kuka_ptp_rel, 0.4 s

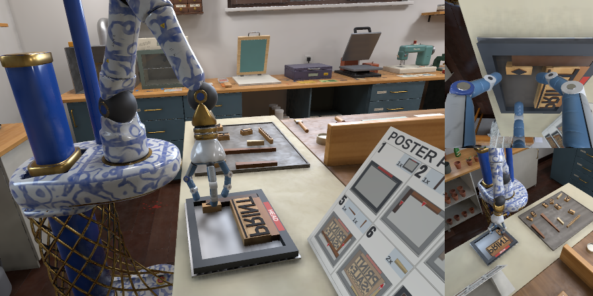R joints 39 16 2 134 -32 23 17, 320 -261 61, 2 -26 -96, 90 -41 13, 67, tips 0 -42 147, 36 21 147, -35 21 146. Torso joints 572. Base. Camera 298 -879 452, 8 92 -39, 99 -11 -4

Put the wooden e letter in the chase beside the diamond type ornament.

PTP_REL {A1 -12.13, A2 -4.27, A3 0.47, A4 3.36, A5 -2.63, A6 5.09, A7 17.18}
GRIP(69.3)
